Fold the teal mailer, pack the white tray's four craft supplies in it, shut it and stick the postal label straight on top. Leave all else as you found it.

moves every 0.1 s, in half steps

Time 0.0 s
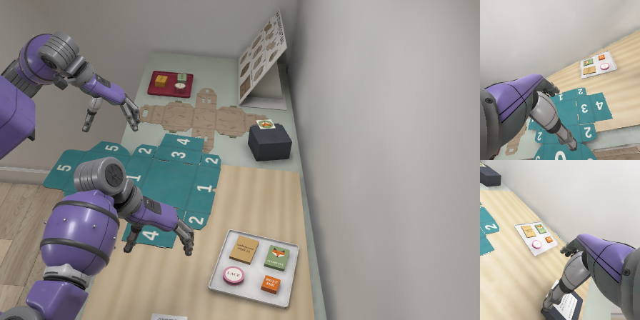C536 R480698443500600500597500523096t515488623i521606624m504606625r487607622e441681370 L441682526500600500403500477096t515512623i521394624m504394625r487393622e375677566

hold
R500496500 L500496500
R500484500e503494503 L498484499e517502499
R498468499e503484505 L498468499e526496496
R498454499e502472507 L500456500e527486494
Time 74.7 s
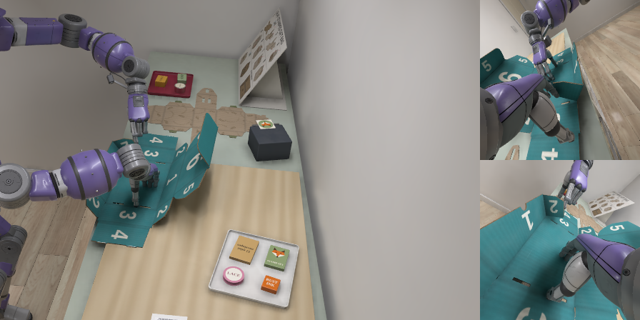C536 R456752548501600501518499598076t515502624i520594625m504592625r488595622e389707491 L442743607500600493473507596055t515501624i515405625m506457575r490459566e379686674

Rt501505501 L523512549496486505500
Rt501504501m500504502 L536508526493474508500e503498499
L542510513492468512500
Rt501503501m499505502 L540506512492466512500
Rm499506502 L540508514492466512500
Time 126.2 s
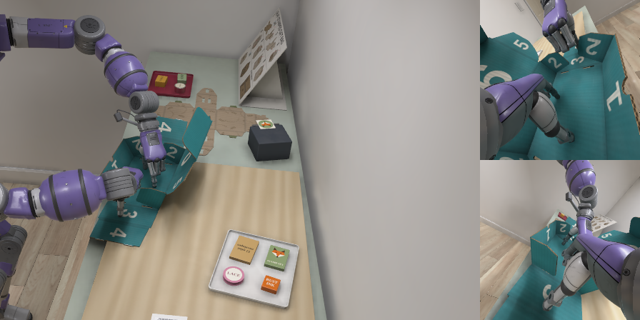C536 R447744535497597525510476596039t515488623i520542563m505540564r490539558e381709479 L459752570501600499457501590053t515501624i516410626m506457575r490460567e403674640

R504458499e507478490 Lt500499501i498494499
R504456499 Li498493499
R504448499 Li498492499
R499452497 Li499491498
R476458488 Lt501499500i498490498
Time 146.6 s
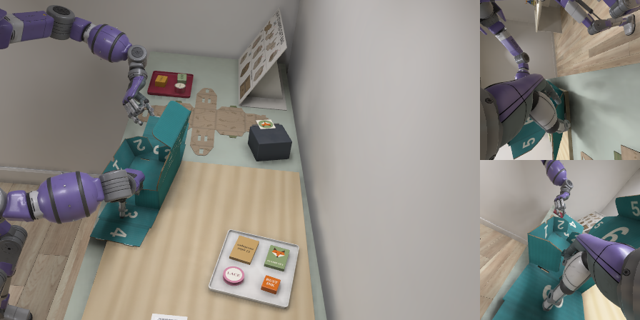C536 R449748537501597525516475595039t515488623i521542563m505540564r487540560e379712479 L447740631563565457560495580025t515481624i515425625m506457574r490460566e366684684

Rr503501499
Rr504497497
Rr504495498 L500500494499498502500
Rr504495497 L480490469501492509500e480496511
Rr501495498 L461480438503486516500e474490515
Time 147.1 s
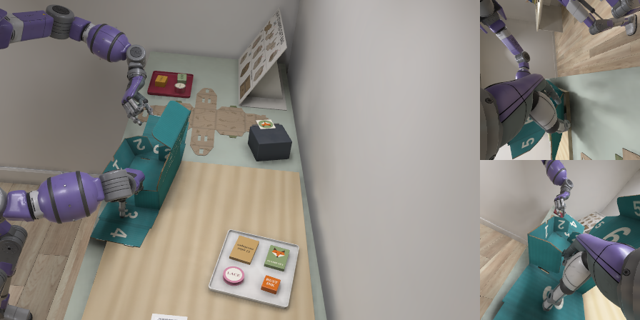C536 R449748537501597525516475595039t515488623i521542563m505540564r493537556e379712480 L446739629562566458558496581025t515481624i515425625m506457574r490460566e365684685

Rr498496501 L455476409506482521500
Rr496499506 L462478394506480523500
Rr496501506 L468482387505478525500
Rr496504504 L470486386504478526500e539484481
Rr498506503 L470492386504478526500e553480470
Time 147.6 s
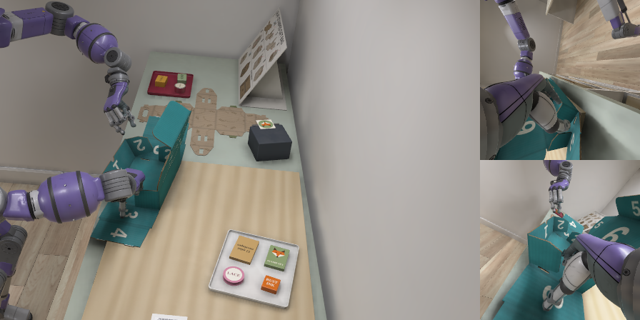C536 R449748537501597525516475595039t515488623i521542563m505540564r488536558e379712480 L435734604554579472543502590025t515481624i515425625m506457574r490460566e367680684

Rr500506503 L469496384506478529500e565478459
R501518496r503505503 L470506388506478529500e570480450
R504514495501502509500r503501502 L471514391506478527500
R506510495503502511500r504497501 L469522390504476526500
R508506494505502512500r504495498 L474530396505478525500
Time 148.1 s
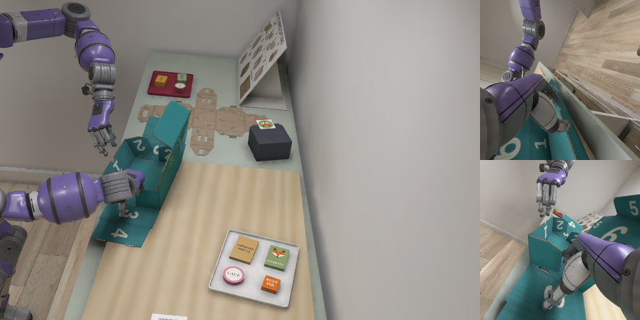C536 R449747536500596527517474595039t515488623i521542563m505540564r490541560e379712480 L426736576539591486524505597025t515481624i515425625m506457574r490460566e385676670

R508502494505500510500r503495498 L485544405504480522500
R513498493506500508500r501494497 L504552426503484518500
R514494496504500508500r497496498 L522534457e530514451
R515492498502502507500r496499500 L533506483
Rr496504503 L533490494
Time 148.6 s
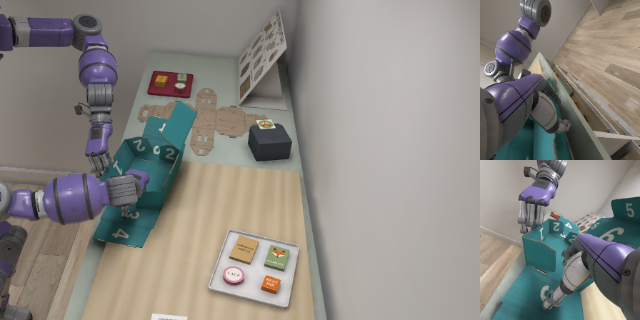C536 R451746535495595530519471594039t515488623i521542563m505540564r490533556e382710482 L427744560528596492513505599025t515481624i515425625m506457574r490460566e396679655

R504500499r497505503 L528490496
Rr499506503 L528492496
Rr501506503 L528494496
Rr503504503 L526496496
Rr503500502 L522496496
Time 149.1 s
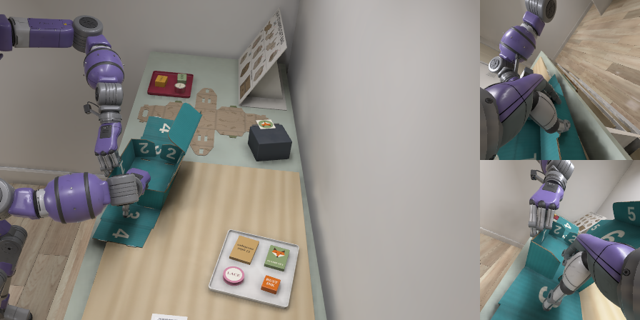C536 R452745536495595531519471594039t515488623i521542563m505540564r489542560e382710482 L434742559528595491513505599025t515481624i515426625m506457574r490460566e398679653

Rr504496499 L515498498
Rr503495498 L507500498
Rr501494497
Rr498495497
Rr497498498
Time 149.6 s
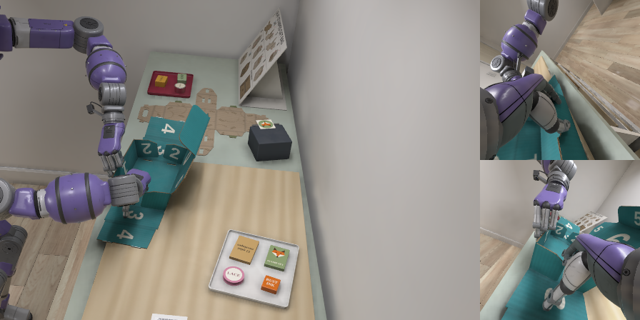C536 R452746535494595530520471594039t515488623i521542563m505540564r492535558e382710482 L436741559528595491513505599025t515481624i515426625m506457574r490460566e398679652

Rr496501499
Ri500500501r499503501 L499502502
L497502501
Ri500500501
hold
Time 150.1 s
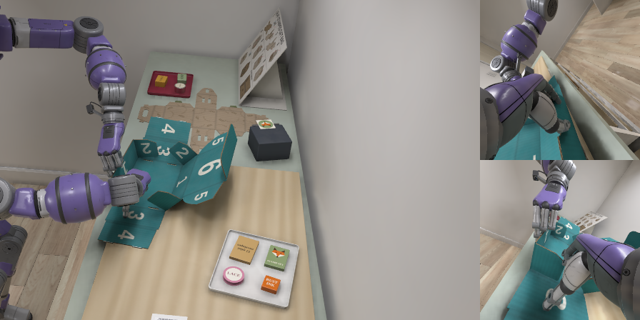C536 R452746535494595530520471594039t515488623i521542564m505540564r490537558e382710482 L436742559529595491513505599025t515481624i515426625m506457574r490460566e398679652

L499500502
hold
R503490499i499500500 L496502501
R508468496501500498500i499500499 L486506498500498500500
R523452493500498492500i500500499 L480510498500496500500
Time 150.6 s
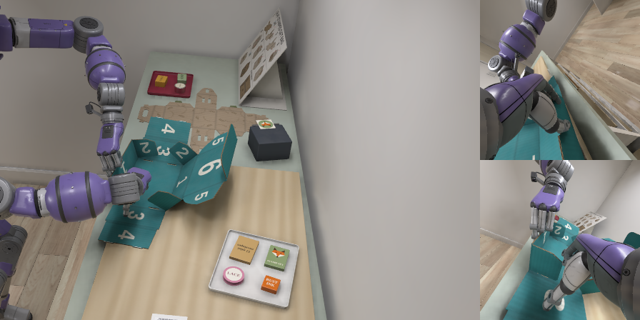C536 R453743535495595531520471594039t515488623i520542564m505540564r490537558e383709482 L435742559529595491513505599025t515481624i515426625m506457574r490460566e398679652

R545448485498496485500 L477510499e499494504
R563462478498496480500 L477512499500496500500
R575482475498496479500 L478510497
R559498479499496483500 L482508498499498502500
R531500489 L492504500
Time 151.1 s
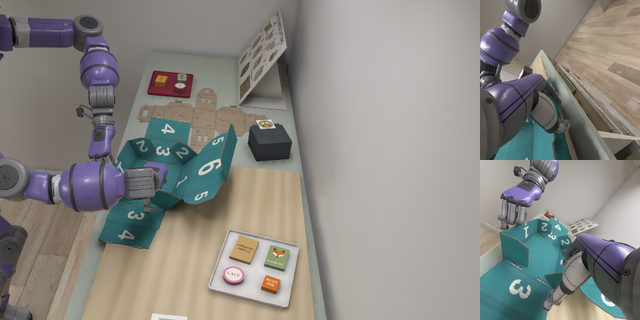C536 R466735530507595530512469594039t515488623i520542563m505540564r490537558e392699489 L429744559529595492510505599025t515481624i515426625m506457574r490460566e397679653

hold
R500500500
hold
R504514501
R509534499
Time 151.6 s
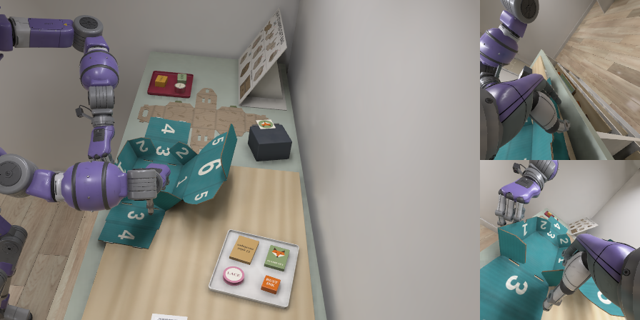C536 R469736530509595530511469595039t515488623i520542563m505540564r490537558e393698491 L429745559528596492510505599025t515481624i515426625m506457574r490460566e397679653

R509544499 L504498499
R504538501 L513496498
R493526502499500502500 L520494496
R478520504500500506500m500500501 L522492496
R469518505500500513500m500500503 L522494496
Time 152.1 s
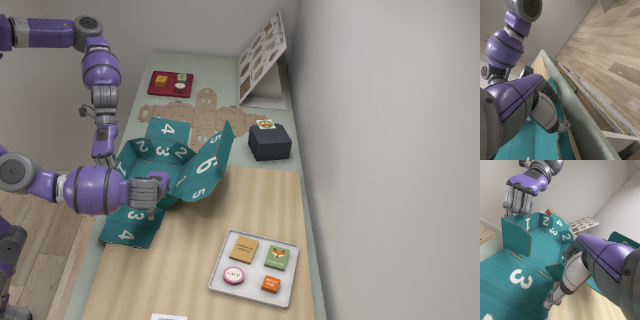C536 R468742530508595531511469594039t515488623i520542563m505540562r490537558e393700493 L432743558528596492510505599025t515481624i515426625m506457574r490460566e398679652

R466518508502500515500m500500505e482520478 L520496498
R468518509501500517500m500500506e484514483 L517496499
R468518509501500517500m501500505 L515496498500498500500
R470516509499500516500m501499502 L515496498
R470516508499500516500m501499498r500501501 L515496498
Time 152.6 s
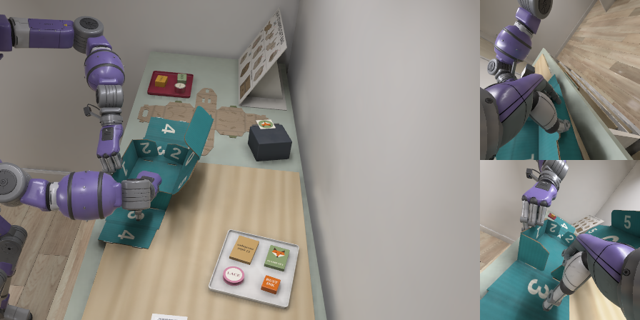C536 R460744532497595532515469594038t515488623i520542563m506540568r490537558e389704488 L436742558528596492509505599025t515481624i515426625m506457574r490460566e399679651

R469518507498500514500m500500494 L515496498
R470520508493498510500m499500492r501501501 L515496498
R477518506491498501500m498501492 L511498497
R487512502495500490500i500500501m499501497
R491516501498500485500m500500503
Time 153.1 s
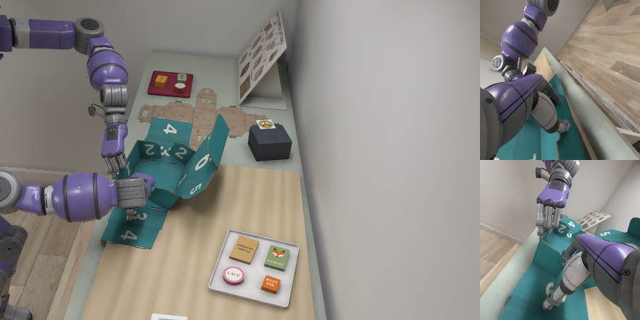C536 R454747533494596528516474595039t515488623i520542562m505541558r491538559e385708485 L439742557528596492509505599024t515481624i515426625m506457574r490460566e399679649

R493520502498498487500i500500503m501500505r499499500
R495522503499498491500i500500504
R497518503498500493500i501500505m500500502
R496518505499500496500i501501506
R494520505t498501500
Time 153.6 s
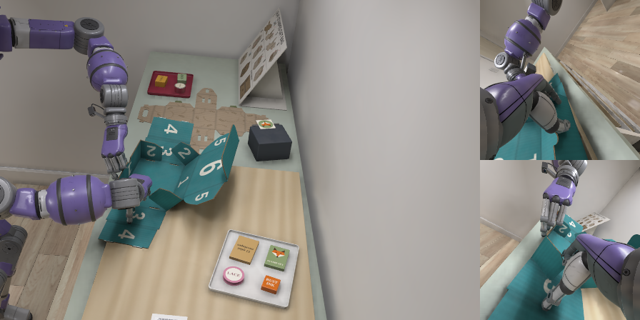C536 R454749533501596527514473595038t517488623i521541563m505540564r490537559e383709483 L439742557528596492509505599025t515481624i515426625m506457574r490460566e399679649

Rt496501499
R492520504t498501500i499501504
Rt502504501
R494508505499498497500t505511503i499500502
R497484503
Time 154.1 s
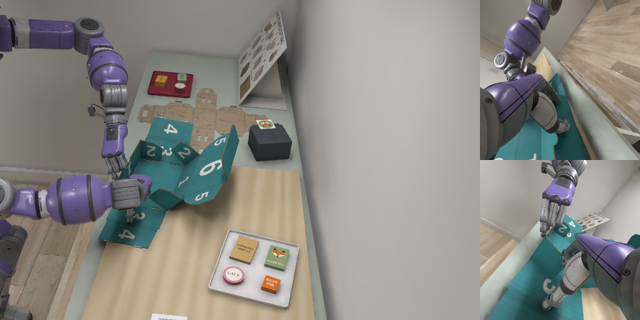C536 R455748533501596527514473595039t516488623i520542564m505540564r490537559e383709483 L438742557528596492509505599025t515481624i515426625m506457574r490460566e399679649

R512460502501500496500t502508502i501500499 L492502504
R537436497503502490500i501500497 L475506507501502498500e494494513
R559446493505502489500t499501500 L461514511e493494517
R561472492505502491500i500500499 L466514508500504500500
R535496496501502496500i500500501 L484508505
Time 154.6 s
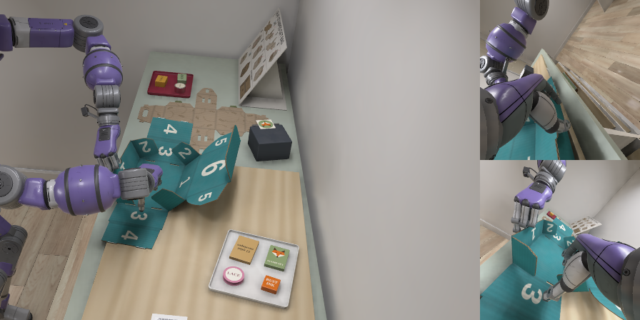C536 R464738532507595529513470595028t520498625i521542563m505540564r490537559e389703487 L432744559529595492511505599025t515481624i515426625m506457574r490460566e398678653

hold
hold
R514500496501500498500 L489502501
R529500494501502496500 L482506503
R524500497
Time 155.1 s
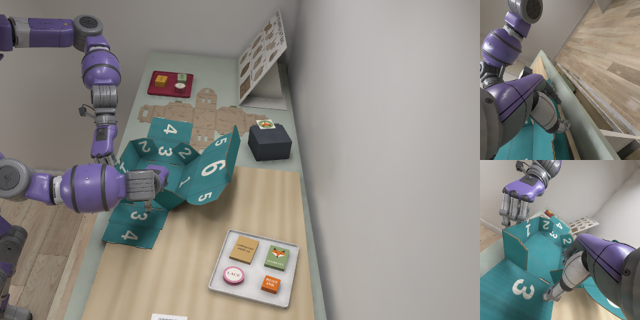C536 R467738532508595529513470594028t519498625i521542564m505540564r490537559e392700490 L431744559529595492511505599025t515481624i515426625m506457574r490460566e397678653

R509500499501500498500
L498500499
R500500500
hold
hold
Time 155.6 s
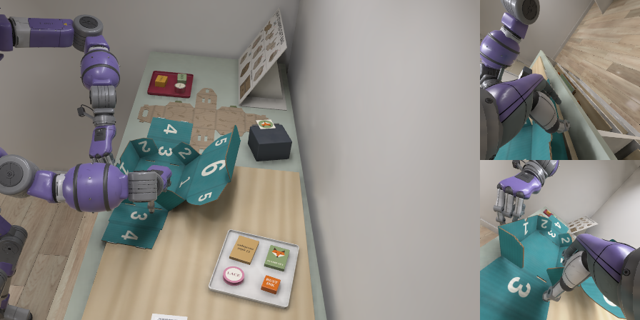C536 R470738531510595530513469594028t520498625i521542564m505540564r490537559e393700491 L430745559528596492511505599025t515481624i515426625m506457574r490460566e397679654

hold
R500502500
hold
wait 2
R468498509
R434496517
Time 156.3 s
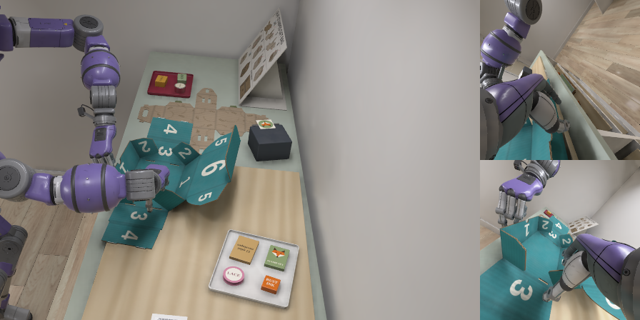C536 R468738532510595530513469594028t519498625i521542564m505540564r490537559e391701490 L430745559528596492511505599025t515481624i515426625m506457574r490460566e397679654

R412496519
R414494521
R418496523
R423496524e447518454
R459492523
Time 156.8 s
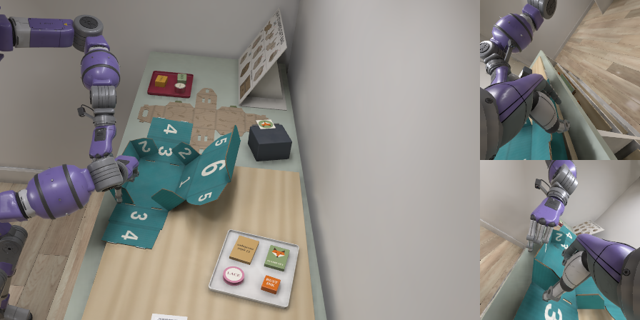C536 R445737538510595529513470594028t520498625i521542564m505540564r490537559e375712475 L430745559528596492511505599025t515481624i515426625m506457574r490460566e397679654

R501490525
R526490531
R526492537
R519494539
R511496539
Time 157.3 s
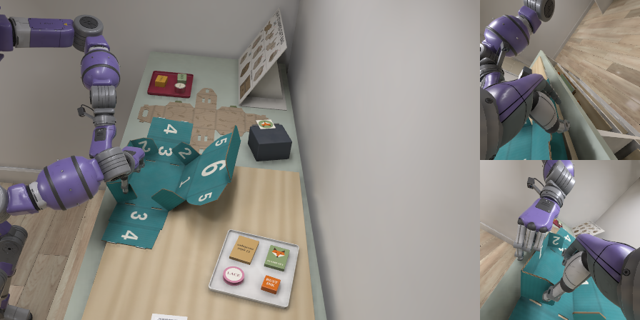C536 R449735546509595530513469594028t520498625i521542564m505540564r490537559e380711479 L430745559528596492511505599025t515481624i515426625m506457574r490460566e397679654

R505500539
R501502532
R501500511
R501498484t502501500
R499498468
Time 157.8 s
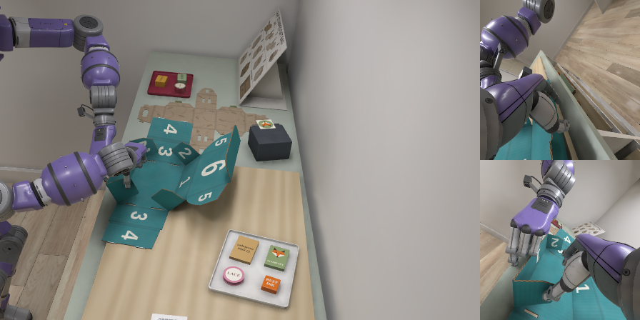C536 R450734549510595530513469594028t521498625i521542564m505540564r490537559e381711482 L430745559528596492511505599025t515481624i515426625m506457574r490460566e397679654

R496502467t500501500
R492502470t498500500
R489502474t498500500
R487504473
R490506472
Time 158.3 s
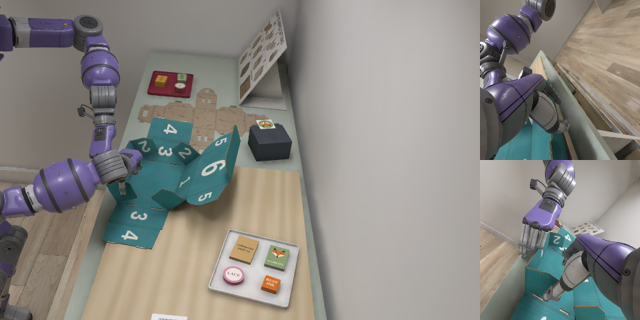C536 R448735542510595530513469594028t519498625i521542564m505540564r490537559e378711478 L430745559528596492511505599025t515481624i515426625m506457574r490460566e397679654

R512510462
R541514456
R570512463500498500500
R585508476
R582504486
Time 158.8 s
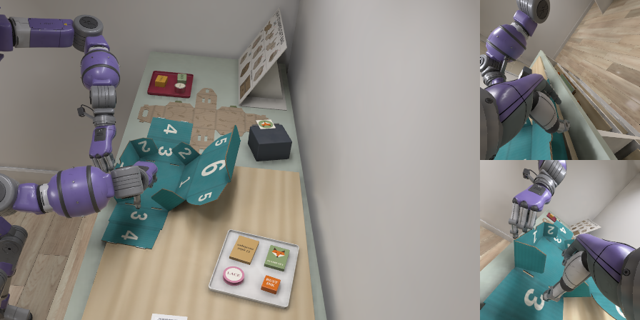C536 R462738534509595531512468594028t519499625i521542564m505540564r490537559e385707483 L430745559528596492511505599025t515481624i515426625m506457574r490460566e397679654

R573504489498498499500
R557504491
R535502494
hold
hold
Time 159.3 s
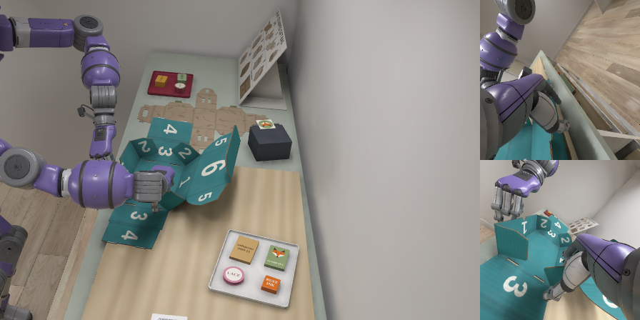C536 R471738532509595530511469594028t519499625i521542564m505540564r490537559e396697496 L430745559528596492511505599025t515481624i515426625m506457574r490460566e397679654

hold
hold
R504514499
R508526500 L502500501
R506528502 L512498495500498500500
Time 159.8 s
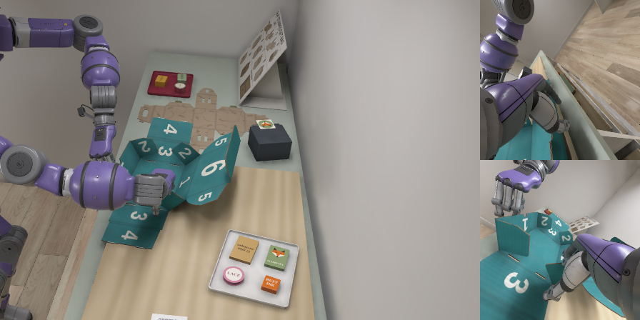C536 R472741532509595530511469594028t519498625i521542564m505540564r490537559e397696498 L430745559528596492511505599025t515481624i515426625m506457574r490460566e397679654

R499522502 L521496492500496500500
R485520500499500504500 L526494491
R475518501499500510500 L525492493
R465518504500500515500i499500499m501500501 L522492496
R465516506502500515500m501499502 L518494497
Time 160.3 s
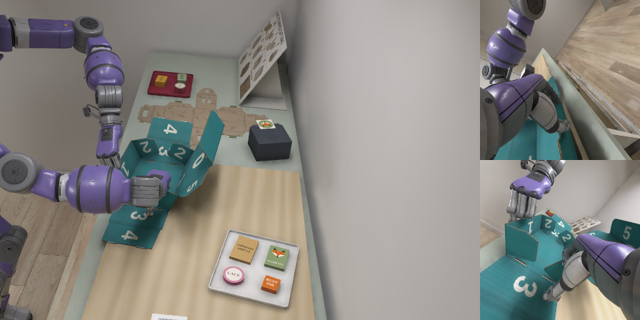C536 R467743533504595531512469594028t519498625i520542563m506540564r490537559e394700495 L435743558529596492510505599025t515481624i515426625m506457574r490460566e398679651

R463514505501500517500 L517496499
R465514506501500517500e483516480 L515496498
R467512506501500517500i501500501m499500501 L515496498
R467512504502500515500m498501499 L513496498
R470516503496500511500m499501499r501501499 L513496498
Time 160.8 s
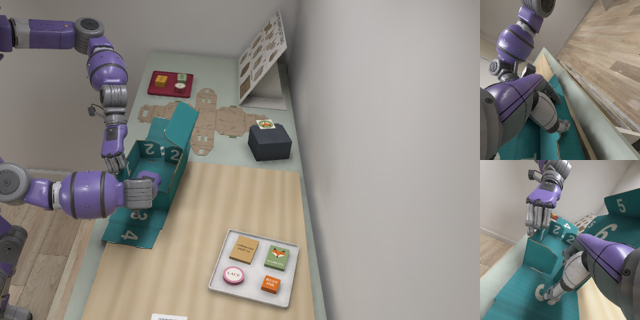C536 R458745534492595532516470594027t519499625i521542564m505540565r490537559e390705490 L439742557528596492510505599024t515481624i515426625m506457574r490460566e399679650

R472520502492498506500 L513498498
R480522502491498495500r501501498 L511498499
R487526500495500488500 Li500499500
R494528500497500489500r499499499
R498526499498500493500r498498501
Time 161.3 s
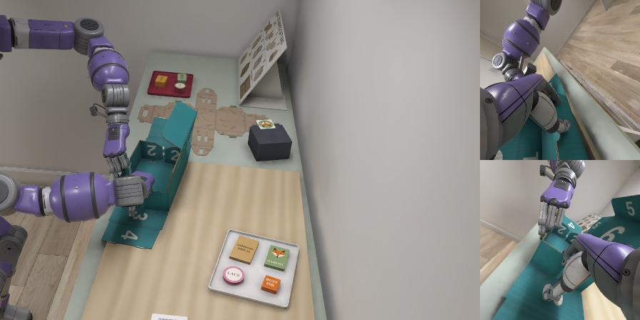C536 R456747534500596528514472595028t519499625i521542564m505540564r490538557e385709485 L440741557529595492510505599025t515481624i515426625m506457575r490460566e399679649

R497528501497500497500i499500500r498498502
R496530501497500497500i499499499r499499504
Ri498499500r501501504
Rr502502503
Ri499500502r503503500
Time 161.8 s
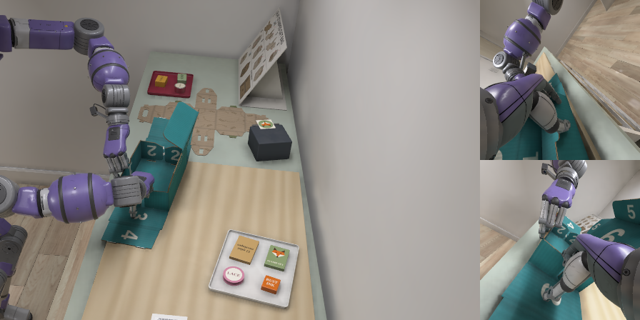C536 R456747535504596528513472595028t519498625i520541562m505540564r490538562e384710484 L440741557529595492510505599025t515481624i515426625m506457575r490460566e399679649

Ri500501503r503503497
Ri501502504r503502495
Ri501502504r501500494 L503500499
Ri501502503r499498495
Ri501500500r497496498 L503500497
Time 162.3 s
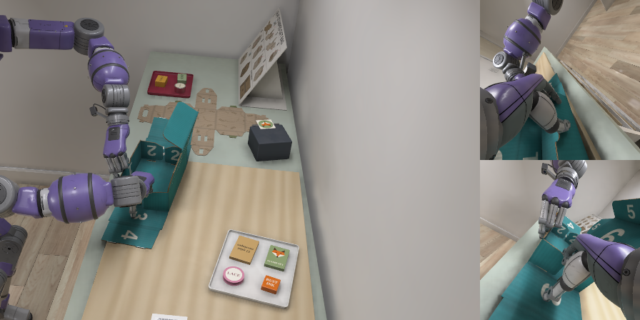C536 R456747535504596528513472595029t519498625i521543566m505540564r492539554e384710484 L440741557529596492510505599025t515481624i515426625m506457575r490460566e399679649

Ri500499498r497496503
Ri499497496r497498508
Ri497497496r498499508
Ri496497496r500502506
Ri496499499r502505504 L503500499
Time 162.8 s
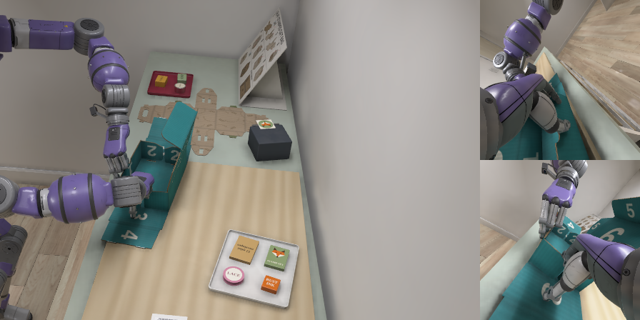C536 R456747534504596528513472595026t519499625i519540559m505540564r488536562e384710484 L440741557529595492510505599025t515481624i515426625m506457575r490460566e400679649

Ri499501503r503506501
Ri502502505r503504499
Ri504502505r503502494
Ri503502505r502500494
Ri503502505r501498495
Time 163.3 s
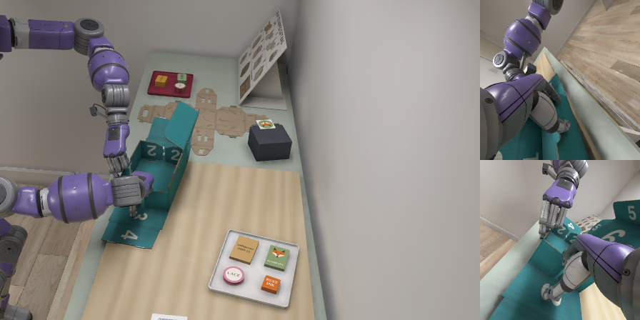C536 R456747535504596528513472595028t519499625i522542564m505540564r492541557e384710484 L440741557529595492510505599025t515481624i515425625m506457575r490460566e400679649

Ri501503505r499494497
Rr497494498
Ri498500501r497496502
Ri497497497r497499506 L502500501
Rr499501506
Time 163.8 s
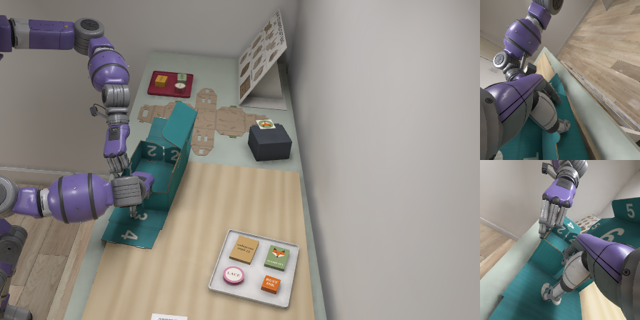C536 R456747535504596528513472595028t519498625i521543566m505540564r488534557e384710484 L440741557529595492510505599025t515481624i515425625m506457575r490460566e400679649

Ri497497496r501504504
Ri497497496r503506502
Ri498498497r502506502
Ri500500501r502505500
Ri503503505r503502497
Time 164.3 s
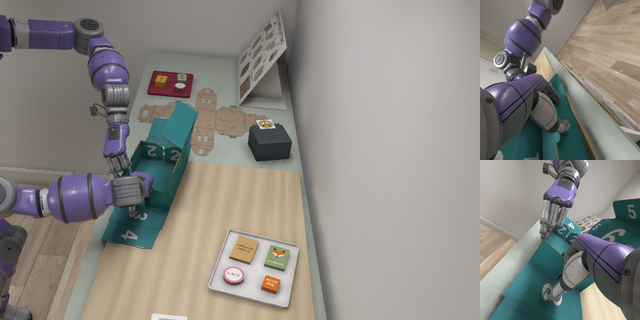C536 R456747535504596528513472595027t519498625i518539558m505540564r490542561e384710484 L440741557529595492510505599025t515481624i515425625m506457575r490460566e400679649

Ri504503505r503498496
Ri503503505r501494497
Ri502503505r498494497
Ri500502505r497494497
Ri498501504r497496500
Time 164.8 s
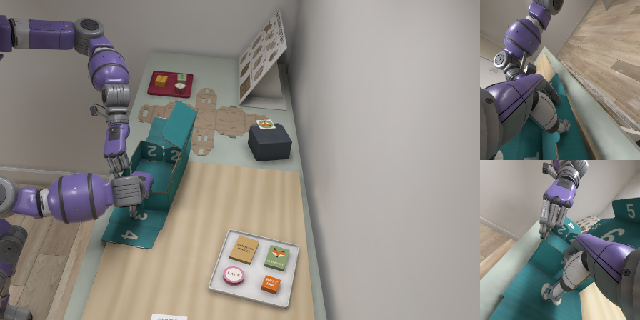C536 R456747535504596528513472595029t519499625i523544566m505540564r490534555e384710484 L440741557529595492510505599025t515481624i515425625m506457575r490460566e400679649

Ri497498502r497499504
Ri497496498r499503505
Ri496496497r501506503
Ri497497496r503506503
Ri498499496r502506502
